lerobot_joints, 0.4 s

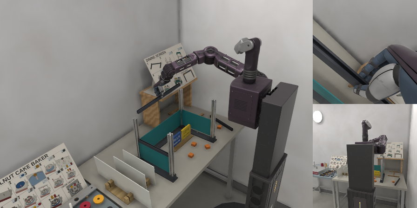R joints 111 4 -113 75 87 -64 70, 579 74 371, -12 -1 -99, 99 5 -12, 9, tips 12 27 104, 17 48 105, 4 49 105, -11 47 103, -23 45 92. Torso joints 794. Base. Camera -403 1174 1157, 59 -64 -50, -76 -65 -7
{"j1.pos": 111.2, "j2.pos": 4.2, "j3.pos": -112.6, "j4.pos": 74.5, "j5.pos": 87.3, "j6.pos": -64.3, "j7.pos": 69.8, "grip.pos": 11, "thumb_x.pos": 12.1, "thumb_y.pos": 27.0, "thumb_z.pos": 104.5, "index_x.pos": 16.5, "index_y.pos": 47.8, "index_z.pos": 105.0, "middle_x.pos": 3.8, "middle_y.pos": 48.7, "middle_z.pos": 105.4, "ring_x.pos": -11.0, "ring_y.pos": 47.4, "ring_z.pos": 102.6, "little_x.pos": -22.8, "little_y.pos": 45.4, "little_z.pos": 91.9, "t1.pos": 794.2, "forward.pos": 0.0, "left.pos": 0.0, "turn_left.pos": 0.0}

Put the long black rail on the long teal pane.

{"j1.pos": 110.5, "j2.pos": 4.2, "j3.pos": -112.9, "j4.pos": 75.0, "j5.pos": 86.4, "j6.pos": -63.8, "j7.pos": 70.6, "grip.pos": 0, "thumb_x.pos": 12.8, "thumb_y.pos": 43.9, "thumb_z.pos": 98.6, "index_x.pos": 16.9, "index_y.pos": 35.3, "index_z.pos": 99.9, "middle_x.pos": 3.9, "middle_y.pos": 46.5, "middle_z.pos": 104.7, "ring_x.pos": -10.0, "ring_y.pos": 43.8, "ring_z.pos": 101.0, "little_x.pos": -22.8, "little_y.pos": 45.4, "little_z.pos": 91.9, "t1.pos": 794.3, "forward.pos": 0.0, "left.pos": 0.0, "turn_left.pos": 0.0}
